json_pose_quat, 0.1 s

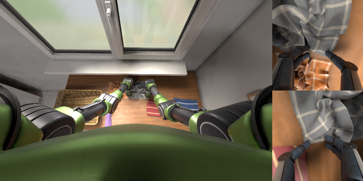R 434 -115 22, 17 0 -99, 99 -1 17, 39, tips 0 -29 146, 12 28 147, -12 28 147. L 446 68 22, 17 0 -99, -99 0 -17, 40, tips 0 29 146, 12 -28 147, -12 -27 147. Base. Head 0 69. Camera 89 0 1054, 36 0 -93, 0 -100 0
{"right": {"position": [0.434, -0.115, 0.022], "rotation": [0.059, 0.706, 0.703, 0.062], "gripper": 0.039, "thumb": [0.000, -0.029, 0.146], "index": [0.012, 0.028, 0.147], "middle": [-0.012, 0.028, 0.147]}, "left": {"position": [0.446, 0.068, 0.022], "rotation": [0.062, -0.705, 0.705, -0.059], "gripper": 0.040, "thumb": [0.000, 0.029, 0.146], "index": [0.012, -0.028, 0.147], "middle": [-0.012, -0.027, 0.147]}, "base": [0.000, 0.000, 0.000], "head": [-0.001, 1.200]}

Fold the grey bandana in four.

{"right": {"position": [0.429, -0.110, 0.022], "rotation": [0.062, 0.702, 0.707, 0.062], "gripper": 0.041}, "left": {"position": [0.440, 0.071, 0.021], "thumb": [0.000, 0.030, 0.146], "middle": [-0.012, -0.028, 0.147]}}
